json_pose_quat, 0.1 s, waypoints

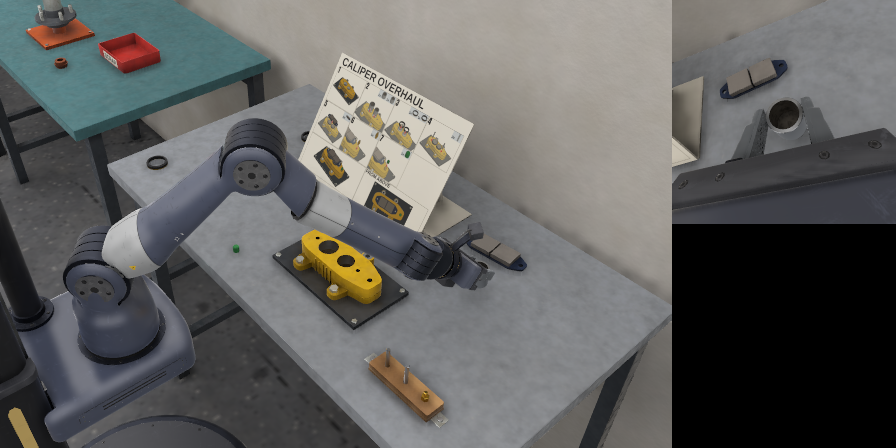R 665 -353 82, 80 -2 -60, -3 -100 -1, 41. Base. Camera -194 -954 1043, 49 59 -64, 77 -63 0
{"arm": {"position": [0.665, -0.353, 0.082], "rotation": [0.002, 0.893, -0.016, 0.449], "gripper": 0.041}, "base": [0.000, 0.000, 0.000]}

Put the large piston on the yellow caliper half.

{"arm": {"position": [0.634, -0.310, 0.092], "rotation": [-0.012, 0.893, 0.012, 0.449], "gripper": 0.027}}
